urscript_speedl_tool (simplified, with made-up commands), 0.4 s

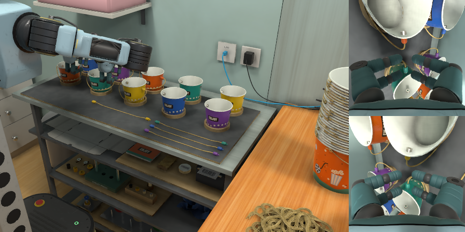R -257 599 1401, 25 84 48, -36 55 -76, 15, tips 19 -16 109, 19 16 109, -19 17 109, -19 -17 109. L -429 599 1502, 29 84 47, 48 -55 68, 15, tips 19 16 109, 19 -16 109, -19 -16 109, -19 16 109. Base. Camera 707, 0 50 87, 100 -1 0

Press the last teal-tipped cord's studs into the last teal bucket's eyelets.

right: speedl(in_tool([0.042, 0.062, -0.076, -0.22, -0.19, -1.44]), a=5)
right: rq_move(221)
right: set_thumb([0.000, -0.005, 0.005])
right: set_index([0.000, 0.007, 0.005])
right: set_middle([0.000, 0.005, 0.005])
right: set_ring([0.000, -0.004, 0.005])
left: speedl(in_tool([-0.007, -0.047, -0.073, 0.22, -0.21, 1.50]), a=5)
left: rq_move(221)
left: set_thumb([0.000, 0.000, 0.000])
left: set_index([0.000, 0.000, 0.000])
left: set_middle([0.000, 0.000, 0.000])
left: set_ring([0.000, 0.000, 0.000])
set_base([0.000, 0.000, 0.000])
